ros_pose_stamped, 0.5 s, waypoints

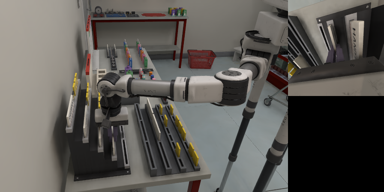R 794 255 98, 1 0 -100, 98 22 0, 5. Base. Camera 661 870 656, 3 -86 -52, -100 -5 3
pose: {position: {x: 0.7944, y: 0.2553, z: 0.0975}, orientation: {x: 0.624, y: 0.781, z: 0.000, w: 0.003}}
gripper: {position: 0.0053}
base: {forward: 0.0000, left: 0.0000, turn_left: 0.000}

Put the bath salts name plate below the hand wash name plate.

pose: {position: {x: 0.7945, y: 0.2554, z: 0.0966}, orientation: {x: 0.624, y: 0.781, z: 0.001, w: 0.003}}
gripper: {position: 0.0242}
base: {forward: 0.0002, left: 0.0002, turn_left: 0.000}
